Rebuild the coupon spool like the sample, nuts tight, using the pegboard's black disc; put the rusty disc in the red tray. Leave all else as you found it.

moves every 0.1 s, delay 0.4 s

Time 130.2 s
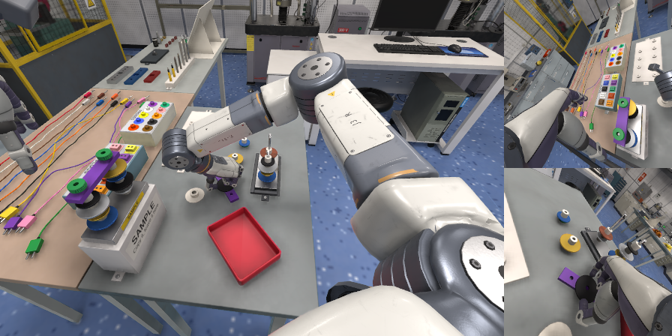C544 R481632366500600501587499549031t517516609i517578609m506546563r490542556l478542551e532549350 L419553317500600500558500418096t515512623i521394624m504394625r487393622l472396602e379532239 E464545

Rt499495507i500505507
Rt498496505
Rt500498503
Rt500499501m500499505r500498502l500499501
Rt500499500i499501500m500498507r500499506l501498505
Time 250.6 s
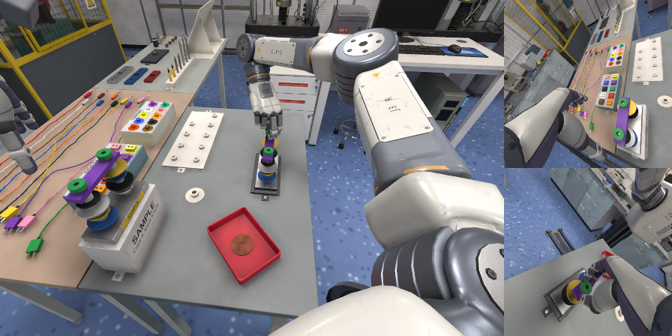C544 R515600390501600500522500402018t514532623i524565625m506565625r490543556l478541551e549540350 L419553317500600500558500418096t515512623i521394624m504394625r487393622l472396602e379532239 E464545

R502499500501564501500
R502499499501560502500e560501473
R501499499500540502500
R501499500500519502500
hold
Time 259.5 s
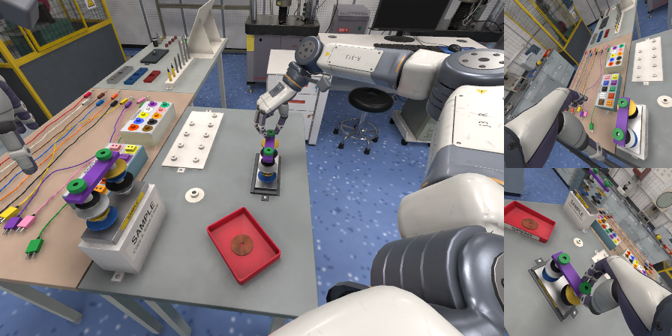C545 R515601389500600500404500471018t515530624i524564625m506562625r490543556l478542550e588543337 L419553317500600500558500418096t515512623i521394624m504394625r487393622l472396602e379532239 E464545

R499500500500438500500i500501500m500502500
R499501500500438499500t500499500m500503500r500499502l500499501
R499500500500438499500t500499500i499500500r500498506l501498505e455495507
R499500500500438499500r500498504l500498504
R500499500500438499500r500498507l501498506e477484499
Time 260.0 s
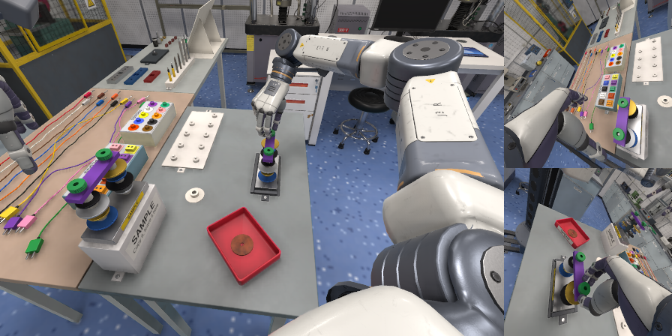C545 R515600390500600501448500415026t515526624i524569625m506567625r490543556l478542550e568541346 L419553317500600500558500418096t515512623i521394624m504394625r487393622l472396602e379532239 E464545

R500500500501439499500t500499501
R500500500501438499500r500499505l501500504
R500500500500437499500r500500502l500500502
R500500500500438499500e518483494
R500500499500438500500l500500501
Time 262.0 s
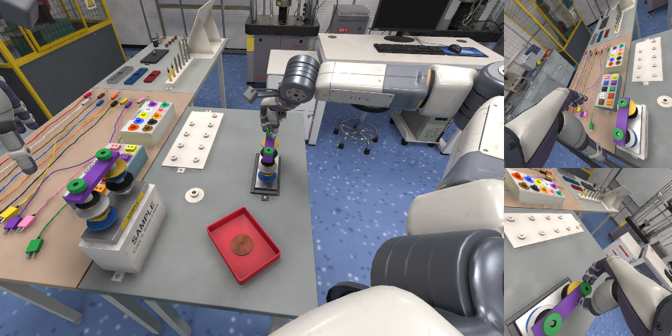C545 R515600389501600500462500592030t515524625i523569625m506570626r490540566l479539560e599546330 L419553317500600500558500418096t515512623i521394624m504394625r487393622l472396602e379532239 E464545

R501500500t500506500i500496500m500495500
R501501500499503500500
R501501500499519500500t500506500i500495500m500495500e495501505
R500500500500538500500t500502499i501500500m500499499
R499501500500552500500t501509497i500497499m500496498r500500499l500500499
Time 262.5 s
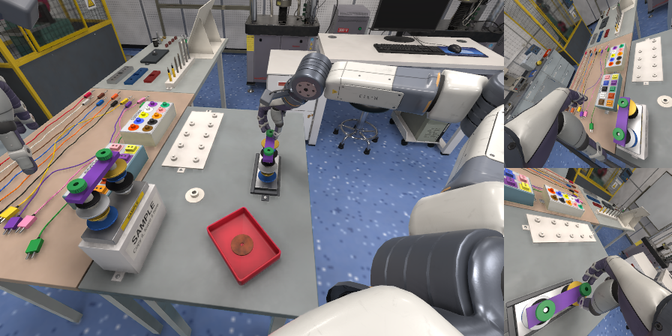C545 R515600389500600500445500584030t515524625i523569625m506570625r490540566l479539560e601547328 L419553317500600500558500418096t515512623i521394624m504394625r487393622l472396602e379532239 E464545

R499500500500558500500t502515495i499493498m500493497r500500497l501500497
R499500501500561500500t502519494i498490497m500491497
R499500501500562499500r500500497l501501497
R499500501500563499500t502519494r500500497l501500498e444486526
R499500501500563499500l500500498
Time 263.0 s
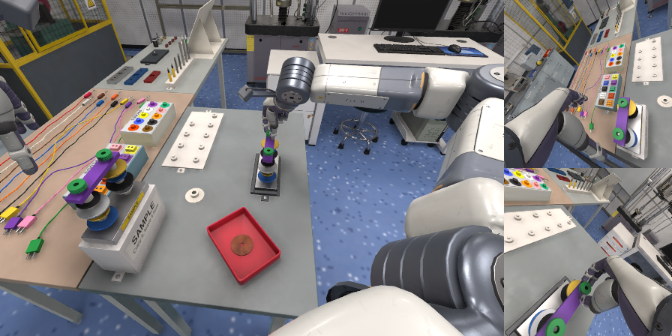C544 R515601389499600499493501600019t515530624i524565625m506565625r490540565l478539559e596546332 L419553317500600500558500418096t515512623i521394624m504394625r487393622l472396602e379532239 E464545

R499500501499563499500t503519494r500500497l500500498e445487517
R499500501499563499500l500500498e449483511
R500499501499563500500r500501497l500501498e453485508
R500500501500563500500e460493506
R500500501500564500500e467500505
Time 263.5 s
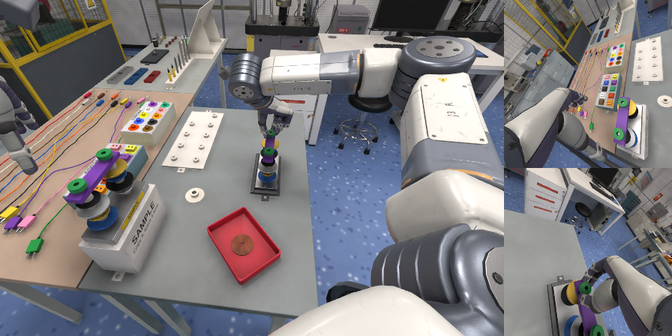C544 R515601389499600501582500557018t514531624i524564625m506563625r490540561l479540555e574540344 L419553317500600500558500418096t515512623i521394624m504394625r487393622l472396602e379532239 E464545

R500500501500563500500r500501499l500501498
R501500501500563500500e484507503
R501500501500563500500
R501500500500563500500r499501499
R501500500500562501500
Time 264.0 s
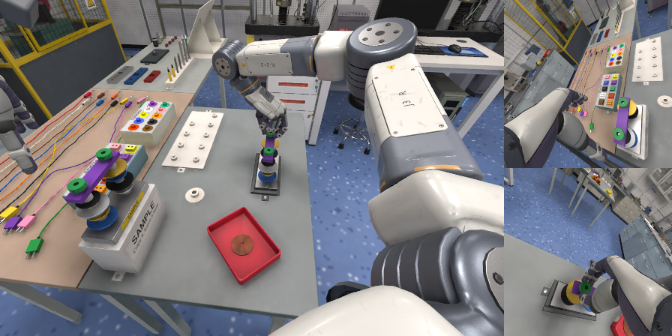C545 R515600389500600501594500467018t515531624i524564625m506564625r490541558l479541553e553536349 L419553317500600500558500418096t515512623i521394624m504394625r487393622l472396602e379532239 E464545

R501500500500562501500
R501500500500562500500
R501500499500563500500
R501500499500563500500
R501500499500563501500e563499477
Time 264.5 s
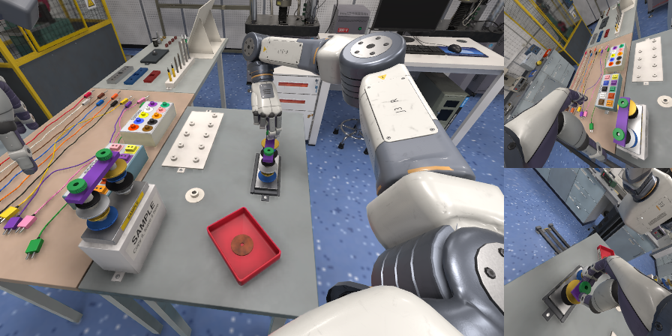C545 R515601390500600501518501402018t515531624i524564625m506563625r490542556l478541551e552541349 L419553317500600500558500418096t515512623i521394624m504394625r487393622l472396602e379532239 E464545

R501500499501562501500
R500500499501548501500
R500499499501525501500
R499500499
hold
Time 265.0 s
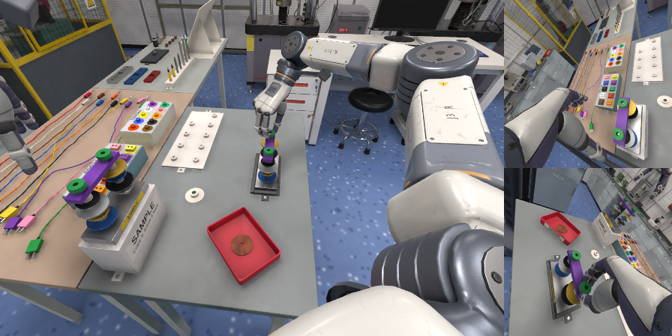C545 R515601390501600499418501442018t515531624i524565625m506563625r490542556l478541551e576542344 L419553317500600500558500418096t515512623i521394624m504394625r487393622l472396602e379532239 E464545

hold
R499499499500497500500t502513496i499493498m500495498
R499498499500491500500t501504499i500498499m500498499
R500498500500472500500t500499500i500501500m500501500
R500498500500453500500t500497500i500504500m500503500
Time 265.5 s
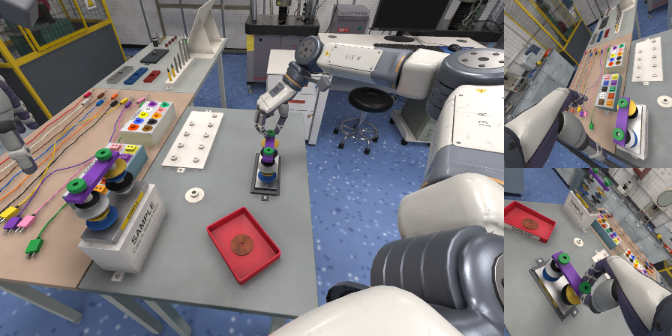C545 R515600389500600500404500472018t515531624i524564625m506563625r490542556l478541551e588542337 L419553317500600500558500418096t515512623i521394624m504394625r487393622l472396602e379532239 E464545

R499498500500441500500t500496500i500504500m500504500e443495523
R499499500500438500500
R499499500500439500500i500499500
R499500500500438499500t500498500i500499500m500501500r500500503l500500503
R499500500500438499500r500499504l500499503
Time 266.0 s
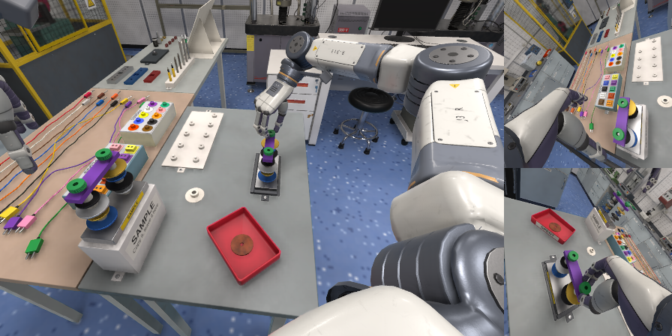C545 R515600390500600500425500434023t515528624i524567625m506566625r490542556l478541551e580542342 L419553317500600500558500418096t515512623i521394624m504394625r487393622l472396602e379532239 E464545

R499500500500438499500i500501500r500498507l501498506e466490502
R500500500501437499500l500499504
R500500500501437499500r500499505e490481497
R501500500501438499500r500500502l500500502
R500500500500438499500r500500502
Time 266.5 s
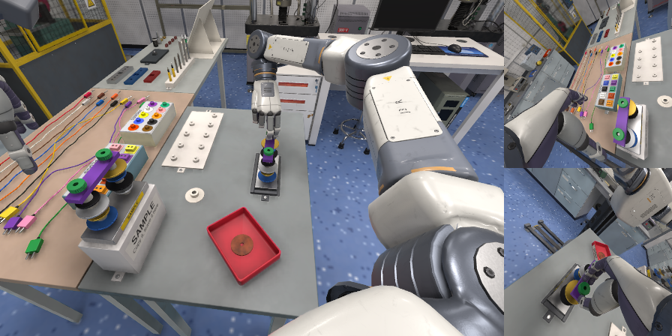C545 R515600389499600500517500401028t515525624i524568625m506569625r490541560l478541554e554541349 L419553317500600500558500418096t515512623i521394624m504394625r487393622l472396602e379532239 E464545

R500500500500438500500
R500500499500438500500l501500501e525485493
R501500499500438500500
R501500499500438500500
R500500499500439500500l500499501
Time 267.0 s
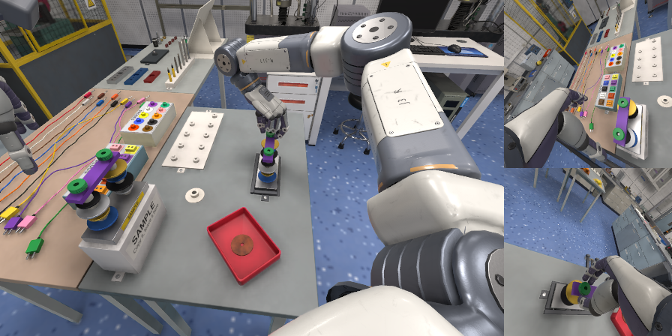C545 R515600389500600500593500464029t515525624i524569625m506569625r490540565l478540558e551534348 L419553317500600500558500418096t515512623i521394624m504394625r487393622l472396602e379532239 E464545

R500500499500439500500e554516487
R500500499500439500500
R501500500500439500500
R501500500500438500500
R501500500500438501500e552533473
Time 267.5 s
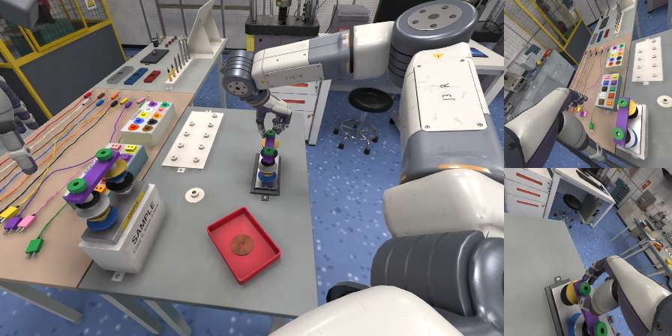C544 R515600389500600500578501562029t515525624i524569625m506569625r490540566l479539559e567529344 L419553317500600500558500418096t515512623i521394624m504394625r487393622l472396602e379532239 E464545

R501500500500442501500
R502501501501446501500
R501500502501460501500
R501500502501479501500
hold
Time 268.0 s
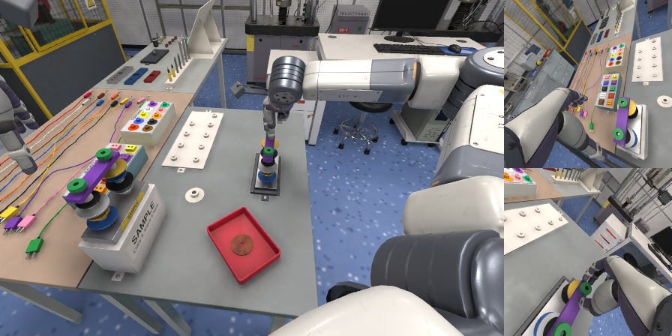C544 R514600389500600499498501600029t515525624i524569625m506569625r490540566l478539560e593541334 L419553317500600500558500418096t515512623i521394624m504394625r487393622l472396602e379532239 E464545

hold
hold
R501500500499500500500
Rt500501500m500499500
R500501500t500505500i500496500m500495500
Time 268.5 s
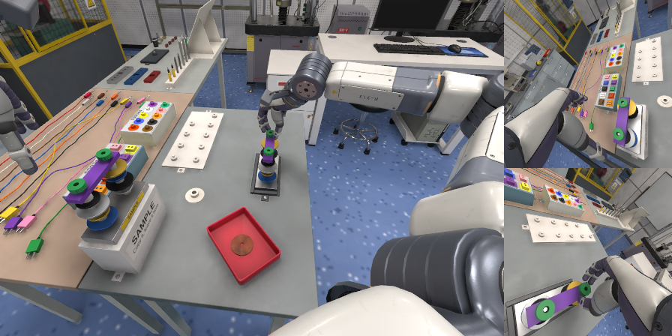C545 R515600389500600501445499584029t515525624i524569625m506569625r490540566l478539560e601548328 L419553317500600500558500418096t515512623i521394624m504394625r487393622l472396602e379532239 E464545

hold
R500501500499512500500t500504500i500496500m500495500
R500501500499530500500t500501500i500496500m500499500e490499509
R499501500500546500500t500504499i500499500m500498499
R499501500500556500500t501510497i499496499m500495498r500501498l501501498
R499500500500561500500t502517495i498493498m499491497r500500497
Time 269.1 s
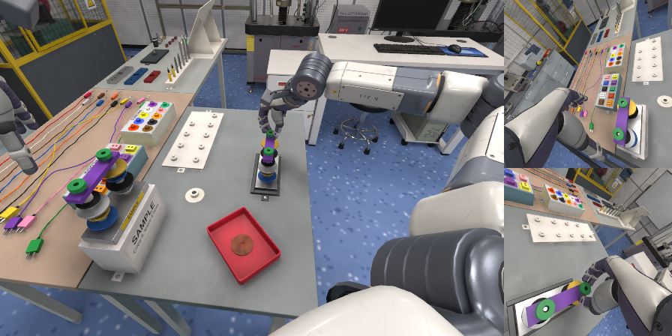C545 R515600389500600500445500584024t515527624i524567625m506566625r490540566l478539560e601548328 L419553317500600500558500418096t515512623i521394624m504394625r487393622l472396602e379532239 E464545

R499501500500563499500t502518494i498492497m499490496l501501497
R499500501500562499500t502518494i499490497m499490496r500500497e446486527
R499500501500563499500r500500497l500500498
R499500501500563499500t502518494r500500497l500500498e445488519
R499501500499563499500t503519494r500500497l500500498e449484513
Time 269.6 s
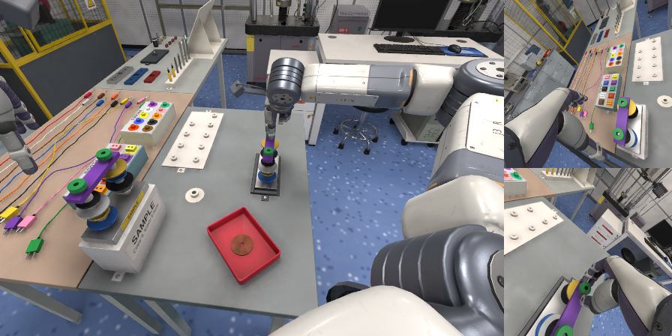C544 R515601389499600499515501599019t515530624i524565625m506564625r490540564l479539558e591545336 L419553317500600500558500418096t515512623i521394624m504394625r487393622l472396602e379532239 E464545

R500500501499563500500e451481509
R500500501499563500500r500501497l500501498
R500500501500562500500e465497505
R500500501500563500500
R500500501500563500500r500501498l500501498e480505503
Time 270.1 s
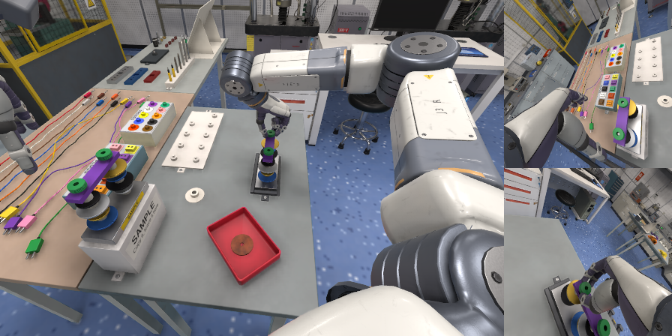C544 R515601389499600500593501537017t514531624i524564625m506563625r490540560l479540555e566539347 L419553317500600500558500418096t515512623i521394624m504394625r487393622l472396602e379532239 E464545

R501500501500563500500
R501500501500562500500e500509502
R501500500500561500500r500502499
R501500500500562500500
R501500500500563501500
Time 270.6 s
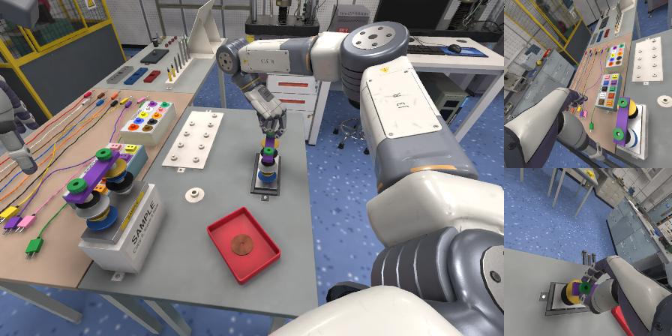C545 R515600390500600501578501438017t515531624i524564625m506563625r490541557l478541552e550538349 L419553317500600500558500418096t515512623i521394624m504394625r487393622l472396602e379532239 E464545

R501500500500563501500
R501500500500563501500
R501500499500563500500
R501500499501562500500
R501500499501556501500
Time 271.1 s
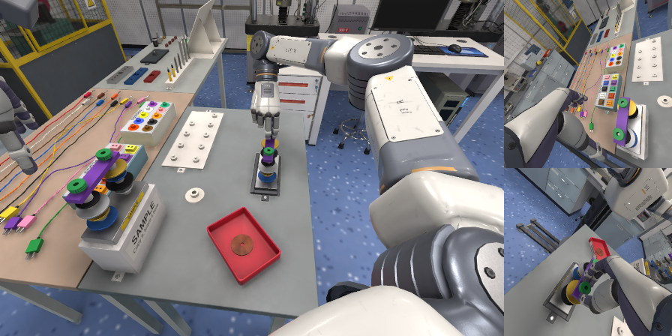C545 R515601390501600501487501401017t515531624i524564625m506563625r490543556l478542551e557542349 L419553317500600500558500418096t515512623i521394624m504394625r487393622l472396602e379532239 E464545

R500500499501535502500
hold
hold
hold
R500499499500497500500t502517495m500493498
